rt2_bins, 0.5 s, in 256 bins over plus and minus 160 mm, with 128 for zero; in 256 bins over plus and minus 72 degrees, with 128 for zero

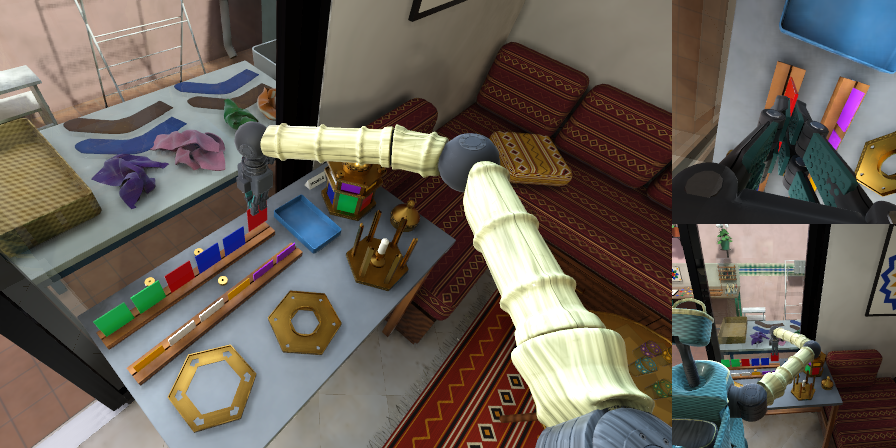R 887 -269 153, 0 0 -100, -99 -13 0, 2. Base. Camera 278 83 948, 42 -48 -77, -63 -76 13

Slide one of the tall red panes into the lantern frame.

0 109 108 172 128 128 128 255 128 128 128
